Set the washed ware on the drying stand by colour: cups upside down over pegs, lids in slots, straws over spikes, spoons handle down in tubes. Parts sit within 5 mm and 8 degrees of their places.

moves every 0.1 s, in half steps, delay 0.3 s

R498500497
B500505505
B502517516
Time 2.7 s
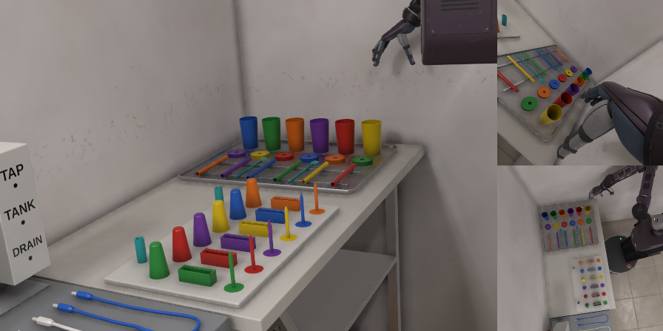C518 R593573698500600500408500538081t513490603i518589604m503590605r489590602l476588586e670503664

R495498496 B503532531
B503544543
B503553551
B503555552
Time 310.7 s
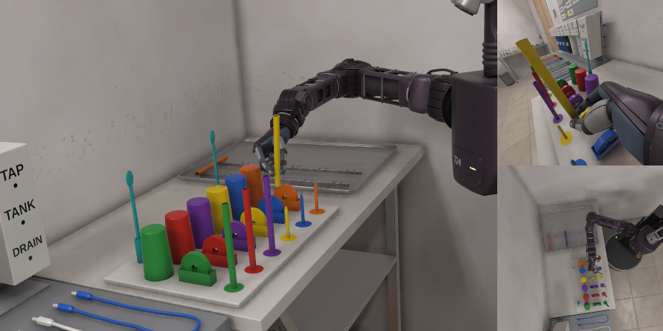C518 R504604581519567428402509482001t512529605i513549605m506538554r491535548l482535544e562576670

R478500608538516494500e519490509
R480508607538516494500e515492506
R480514607536516495500e511494504
R479520605536516495500
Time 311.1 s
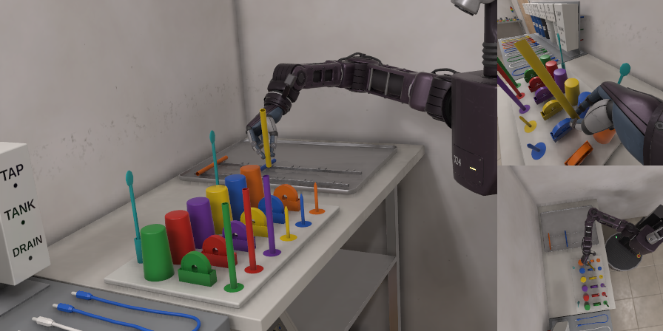C518 R500602603515582445401516496001t512529605i513549605m506538554r491535548l482535544e567574672

R479524605536516495500
R479526605538516494500
R479526605538516494500
R477526604538516494500
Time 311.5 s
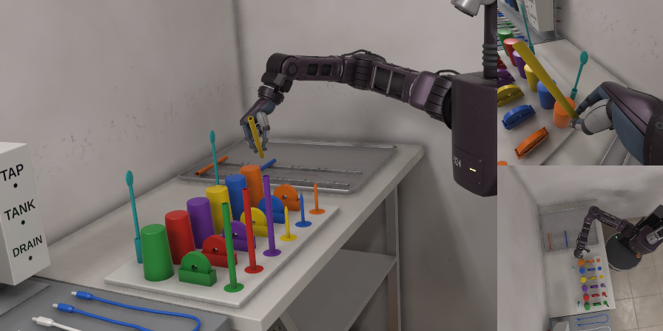C518 R496605623514591462402518509001t512529605i513549605m506538554r491535548l482535544e569574673

R477526604536516495500
R479526605536516495500
R479526605536516495500
R477526604538516494500t502508497e479496488
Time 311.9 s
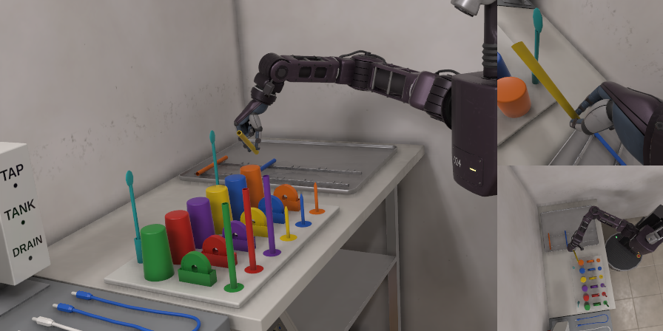C518 R492610644515598484405518524001t512529605i513549605m506538554r491535548l482535544e569574673

R476528605538516494500e478496487
R476528605536516495500e474500485
R477530604538514497500e467504482
R477534604539514496500e463508477
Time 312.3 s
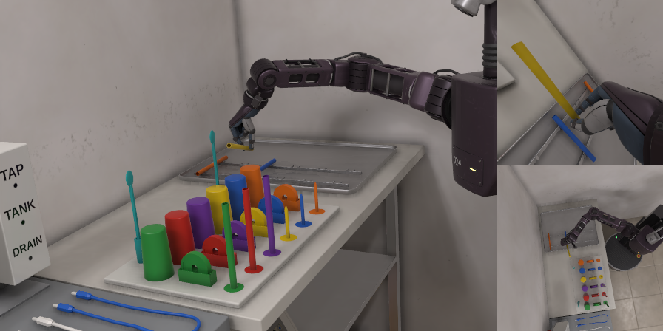C518 R487616669519598508409514540001t513529605i513549605m506538554r491535548l482535544e566574671

R478538598536514495500e459508471
R481548581530512497500e459518471
R485556561526510498500e461528471
R492554533e470526480
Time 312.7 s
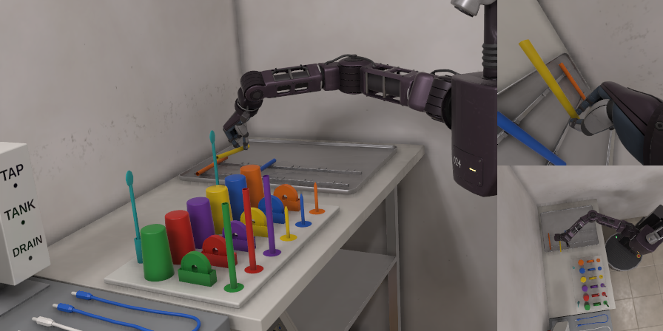C518 R484621688524593526414508550002t513529604i513549605m506538554r491535548l482535544e561575669

R495542514508502501500
R498522501
hold
hold
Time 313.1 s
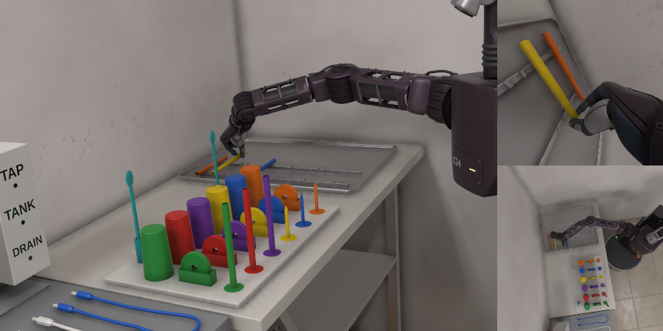C518 R481633702529587539418501557002t513529604i513549605m506538554r491535548l482535544e553580663

hold
R502500499500498500500t501504499i500496499
R502500499500496500500t501500500i500499500
Rt500498500i500502500
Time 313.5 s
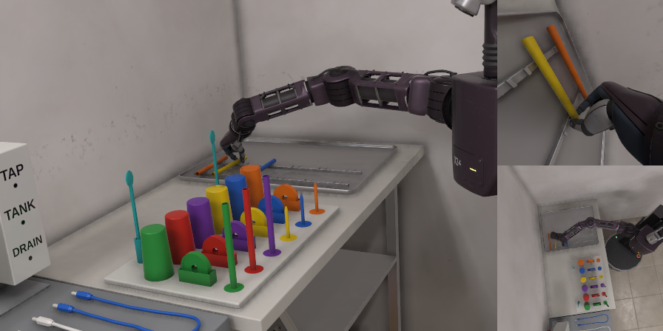C518 R480634702528587540418500557001t512529604i513549605m506538554r491535548l482535544e553580663

R502498499t500496500i499504500
R500484497t500489500i499510499m500500502r500500502l500500501
R498470491t501487500i500510499m500499504r500499504l500499503
R487466470502496499500t501492500i500506500m500500504
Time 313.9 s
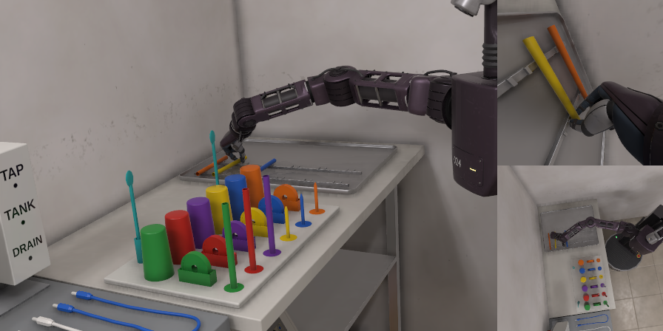C518 R480634702527587541417500556003t512528604i513551606m506538554r491535548l482535544e554580663

R476474448502490499500t500498500m500500505r500500503l500498504
R468486437502486499500t500501500m500500504r500500503l501499502
R470498440502486499500r500500502l501499502
R477506452502490499500r500500502
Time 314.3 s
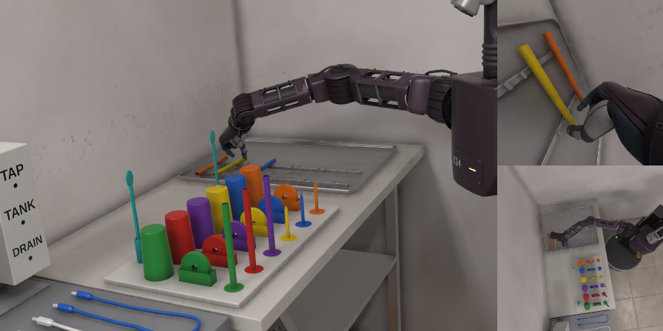C518 R480630700528587541417500555019t513517604i513560605m506537558r491534552l482534546e554578663

R485508466500492500500m500500501l500500501
R493506480l500500501
hold
hold
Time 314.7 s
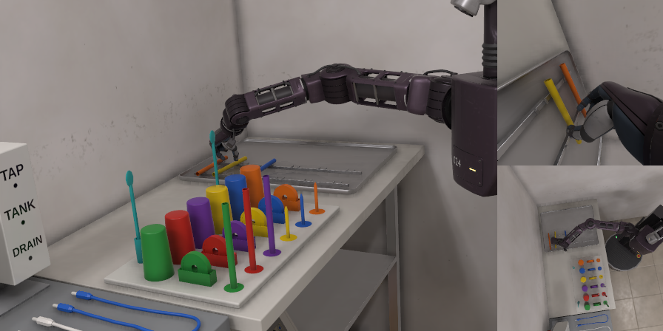C518 R473629689525586544412501548018t513518604i513560606m506537561r491534554l482533549e550578660

hold
hold
hold
R503496500
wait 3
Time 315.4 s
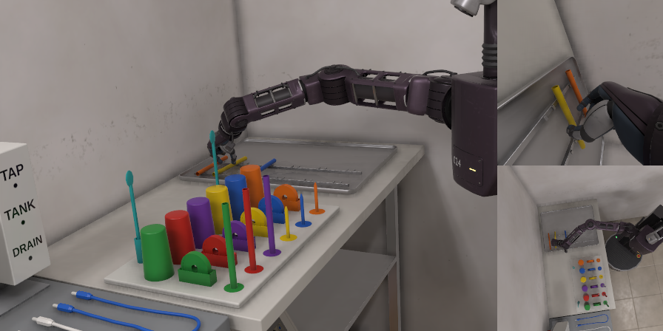C518 R472630687524586544411501546018t513518604i513560606m506537562r491534555l482533550e549578659

R500508503501508502500t500504501i500494500
R499518506501514502500
R499522506501514502500t500505500i500494500
R500518503t500506500i501494500
R500512500t500506500i501494500
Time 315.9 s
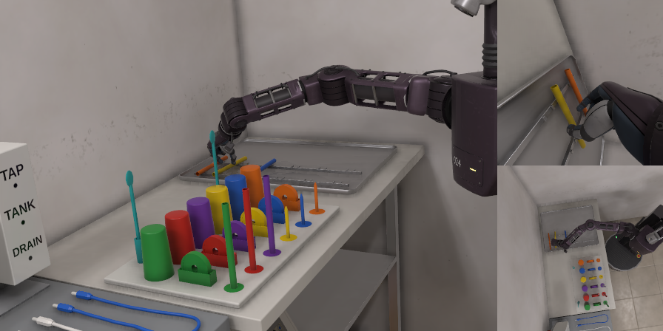C518 R472632688525586543414500550013t513521605i513556606m506537562r491534555l482533550e548579658

R502504499t500505500i501494500
Rt500506500i501494500
Rt500506500i500495500
Rt500505498i500494498
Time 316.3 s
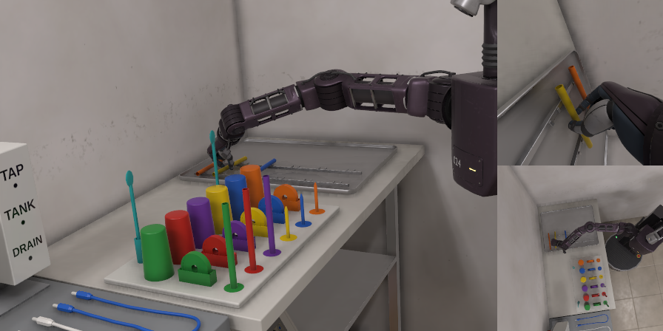C518 R472635688526586543415499553004t513527605i514550606m506537562r491534555l482533550e547581656

Rt501508497i501490496m500500497r500500498l500500498
Rl501500498
Rt501511497i502490497r500500498
Rm500500497r500500498l501500498
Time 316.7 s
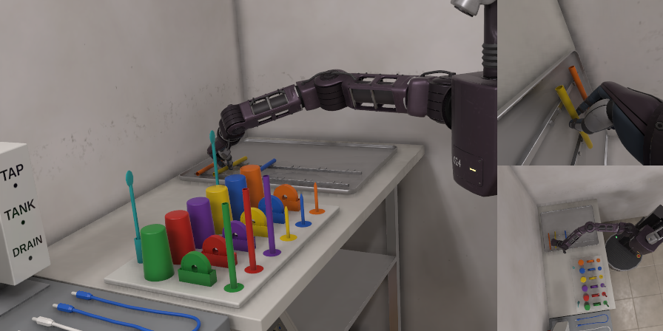C518 R472635688526586543415499553002t512528605i513548606m506537562r491534555l482533550e547581656

R504488492497500500500r500500498
R507470482494498502500
R513454460487494502500i501489496m500500497r500500498l500500498
R521444435475490503500e534468532
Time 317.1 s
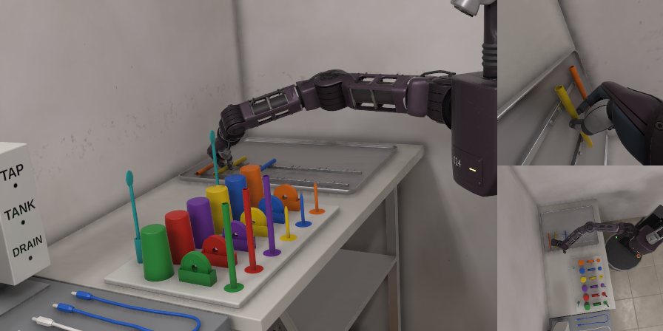C518 R472634688526587542415500553001t512529605i514548606m506537557r492534552l483533547e547580656

R527442415468488504500e539466533
R531440405464486505500r500501498l500501499
R531440400464484505500
R531440400464484505500e530476520
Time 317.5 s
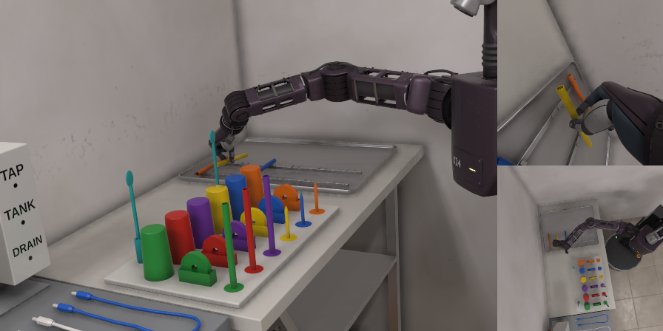C518 R474626679523591533413504549001t512528605i513547606m506537555r492534550l482533545e551577660

R531442400462484503500e526476515
R532442399461484504500e524472512
R531444397461484504500e520480510
R529444399462484506500e516486508
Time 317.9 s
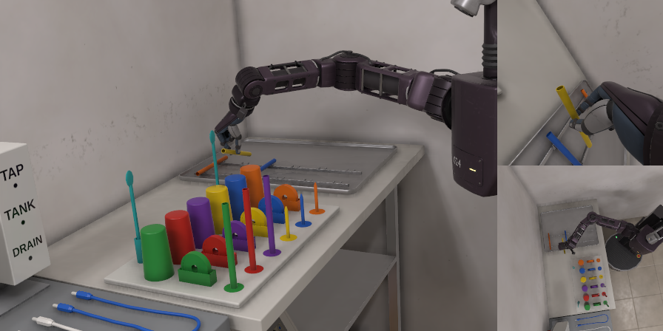C518 R481613657517598510407512536001t512528605i513547606m506537555r492535549l482534544e559570667

R529446399461484504500
R529446399462484503500
R529446399462484503500
R529446399462484506500
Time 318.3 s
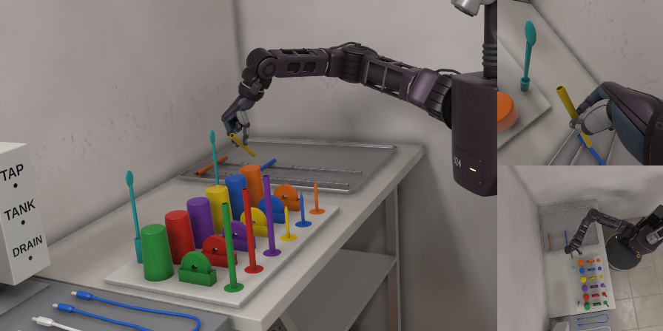C518 R486603636513598486404516522001t512528605i513547606m506537555r492535549l482534544e563567668

R530448396461484504500
R530448396461484504500
R530454396461484504500
R530464396461484504500
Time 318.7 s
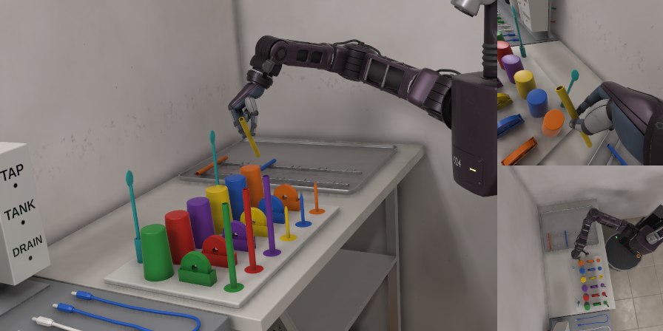C518 R491593619513593466402517509001t512528605i513547606m506537555r492535549l482534544e563567668

R529476394461484504500
R529490394461484504500e491504494
R529502394460484507500
R529516394459484505500
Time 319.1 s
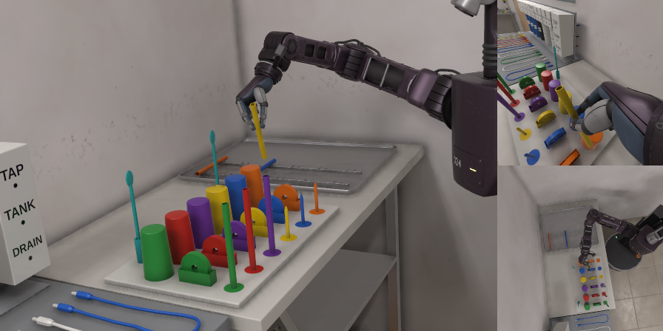C518 R497585598515582445401514494001t512528605i513547606m506537555r492535549l482534544e562566667

R527528395461484504500
R525538402464486505500
R522538419471488504500
R518532437478490504500
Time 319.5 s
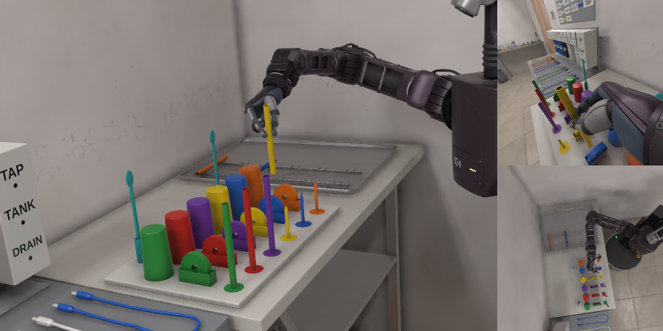C518 R504586574520564426403506479001t512528605i513547606m506537555r492535549l482534544e558569665

R511520462485494504500
R506510481493498500500
hold
hold
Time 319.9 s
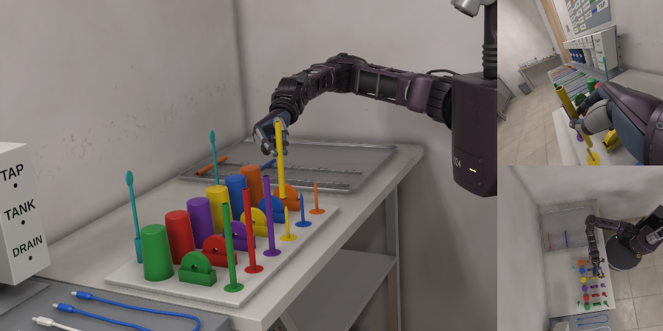C518 R507592561524552418404500471001t512528605i513547606m506537555r492535549l482534544e553573662

R502500499
Rt503511497r500501499l500501499
hold
R500500497
hold
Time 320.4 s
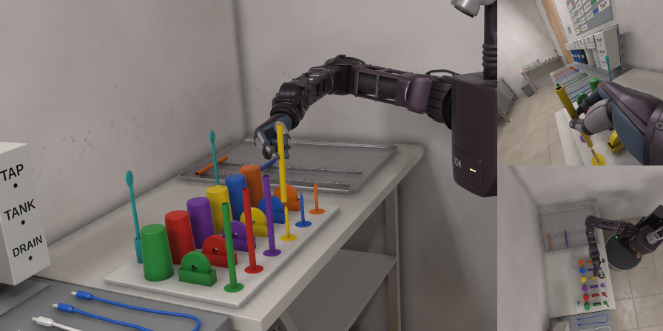C518 R507593561525551417404500471001t513528605i513547606m506537555r492535549l482534544e553573661

R500500497
Rt500511497
hold
hold
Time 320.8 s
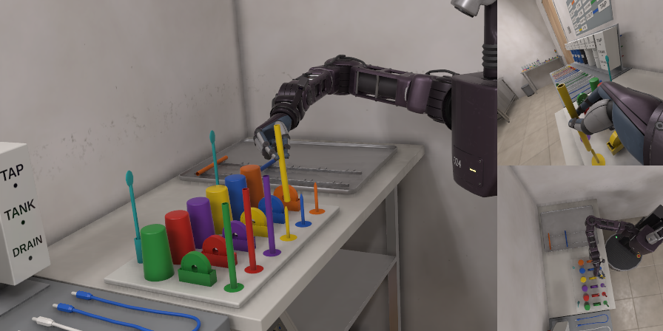C518 R507593560525551417404500471001t514528605i513547606m506537555r492536548l482535543e552573661

R503500498500500503500
R504500499499500506500e505494504
R506500501499500508500
R503498500499500508500
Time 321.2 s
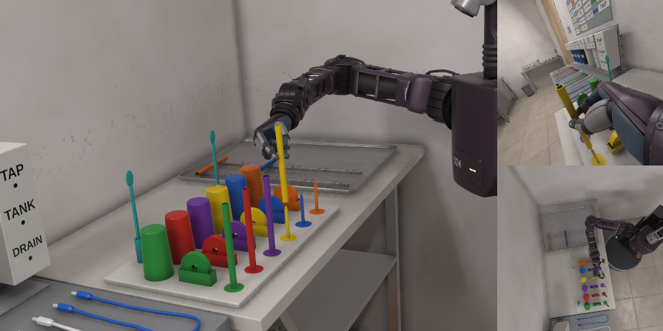C518 R507593560524551417404499471001t513528605i513547606m506537555r492536548l482535543e553573661

R504500499
R502502499
R502512499
R502522499
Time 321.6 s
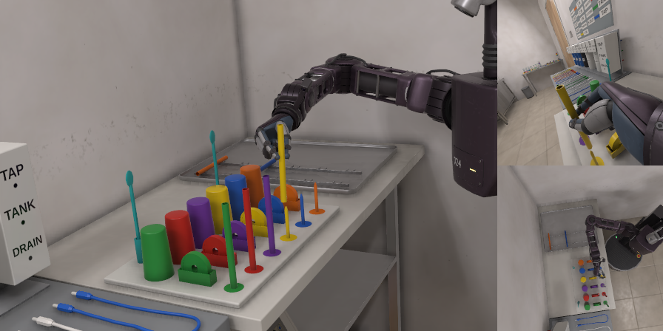C518 R507593561522551417404495471001t513528605i513547606m506537555r492536548l482535543e553573662

R502534499
R500540497
R500546497
R503550498
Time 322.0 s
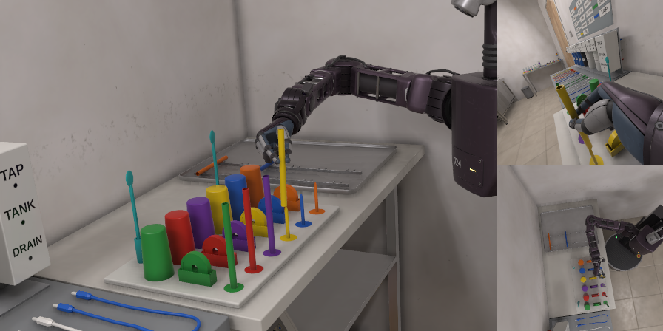C518 R508596561522551417404495471001t513528605i513547606m506537555r492536548l482535543e553574662

R503552498
R502552499
R502542499
R502532499
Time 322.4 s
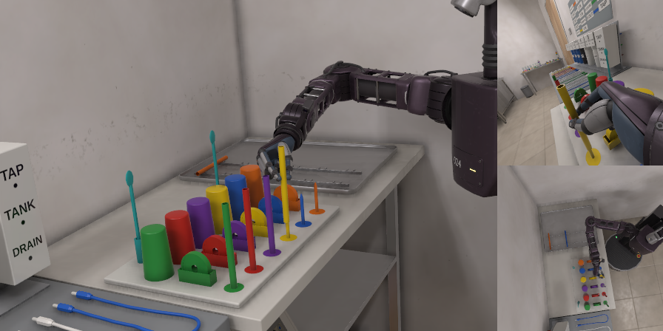C518 R508606561522551417404495471001t513528605i513547606m506537555r492536548l482535543e552578662

hold
R502506496
R502502496501500502500
hold
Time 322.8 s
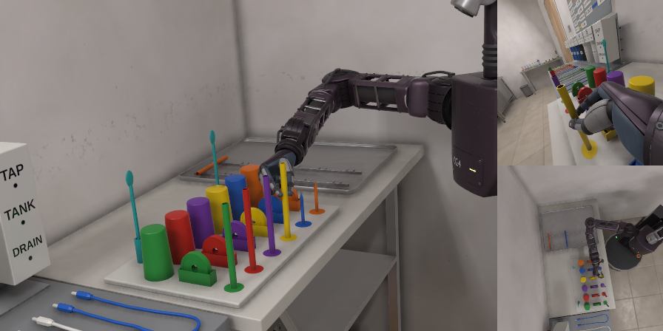C518 R508613561522551417404495471001t513528605i513547606m506537555r492536548l482535543e552582662

R502500499
Rt500505499i501495499
R502500499500502500500t499500500i500499500
Rt500498500i500502500
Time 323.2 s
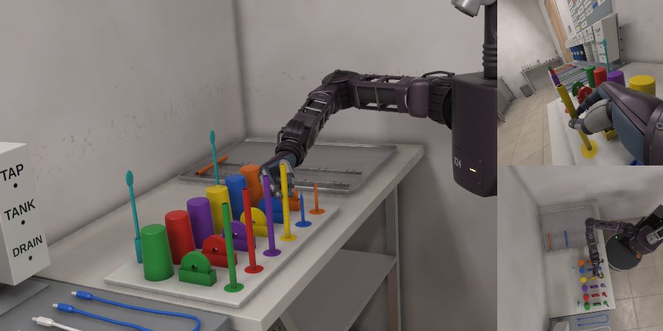C518 R508613561522551417404494471001t514528605i513547606m506537555r492536548l482535543e552582662

R502500499500502500500t500496499i499504499
R499498508502500499500t500491499i499511499m500500502r500500501l500500501
R494492529503500500500t499489499i499513499m500498503r500498503l500499503
R489480553509502498500t499494500i500508500m500498504r500498503
R491468572519508499500m500499503r500499502l501498503
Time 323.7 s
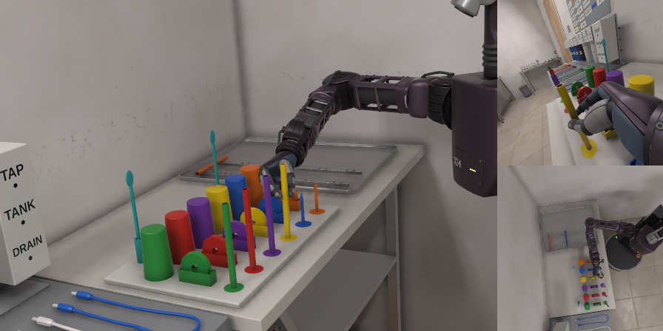C518 R508613561521551417404494472005t514526605i513550606m506537555r492536548l482535543e552583662

R493460585528512497500t500501500m499501504r500500502l501499503
R494458592532516496500m499502504l501499502
R494464592534518495500r500500502
R493474595536518495500r500500502l500500501
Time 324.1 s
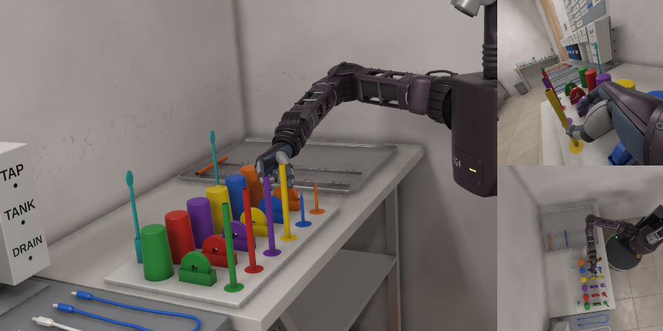C518 R505610570520556420403497474018t513517605i513561606m506535559r492534551l482533546e557578666

R491484596536518495500l500500501
R490494597536518495500r500500502
R489502600536518495500l500500501
R489508600538518494500
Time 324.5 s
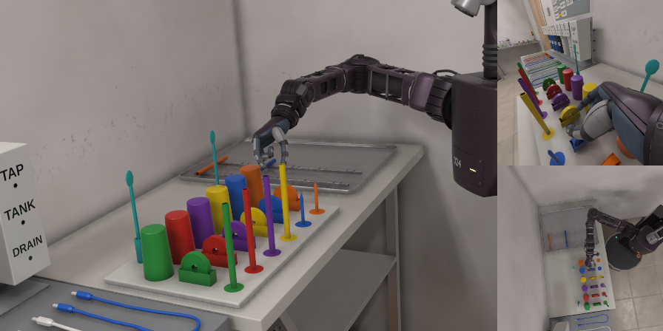C518 R504603592512574434401505487018t513518604i513561606m505537562r492534554l482532549e569575673

R489512600538518494500
R489514600538518494500
R489516600536520495500
R489518600536520495500e512498503
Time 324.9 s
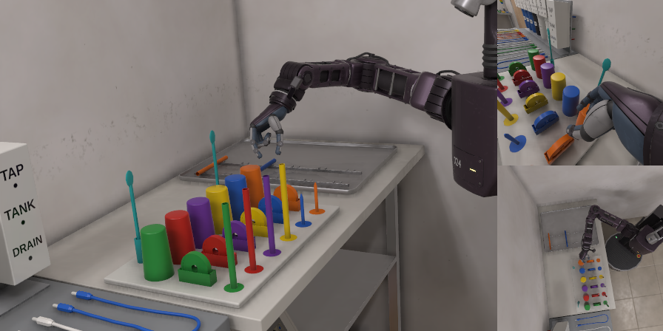C518 R501604613508588453401510501018t513518604i513561606m505537562r492534555l482532550e573576676

R488522598539520496500
R489526596539518496500
R489532593536518495500
R489538593536518495500
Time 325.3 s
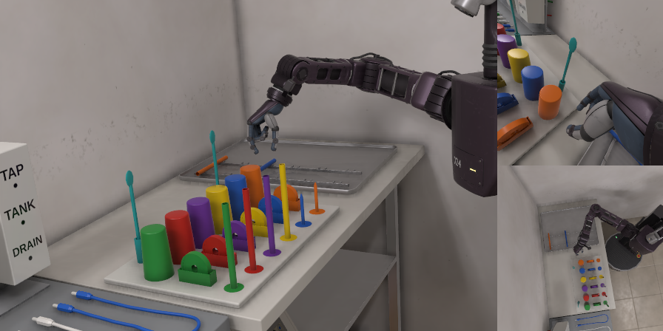C518 R500608631507596471402511515018t513518604i513561606m505537562r492534555l482532550e575577677

R490542590538520494500
R489548586538518494500
R490552580536518495500
R492554573533516498500
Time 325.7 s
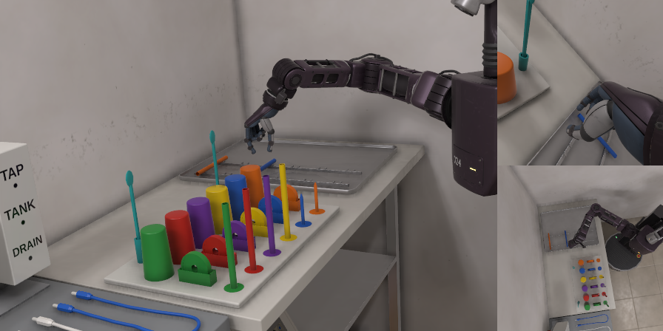C518 R497614651508600495405509529018t513518604i513561606m505537562r492534555l482532550e576578677

R492548560529514499500
R495536544522510499500
R496522525514506499500
hold
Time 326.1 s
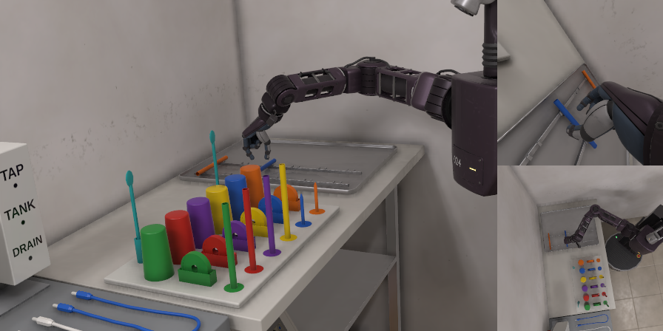C518 R495625670513597520410503544018t513518604i513561606m505537562r492534555l482532550e574579676

R501500502
R502498499
hold
hold
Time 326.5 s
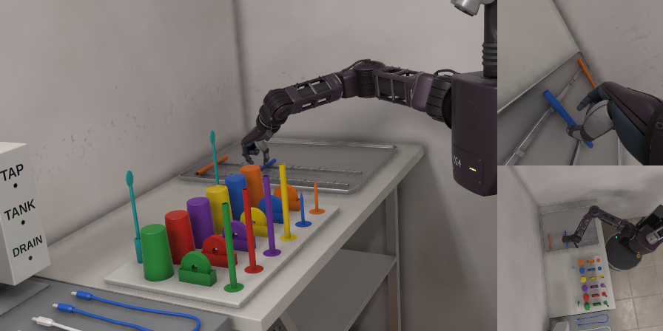C518 R495629675514595527412500547018t513518604i513561606m505537562r492534555l482532550e573580676

hold
R502510499t500505500i500494500
R500522500
R500526500502500499500t500505500i500493500
R502522499t500504500i500493500
R500512497t499504500i500493500
